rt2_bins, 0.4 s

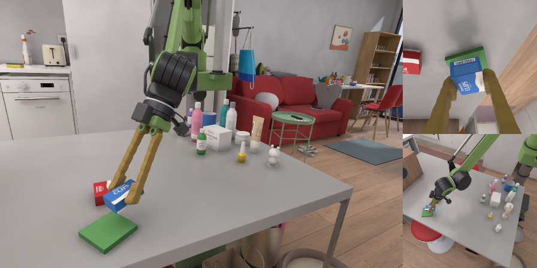R 596 911 76, 47 22 -85, -43 90 0, 39. Camera 646 1315 328, -44 -84 -32, -89 45 5

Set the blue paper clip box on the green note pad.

0 144 137 118 139 103 145 164
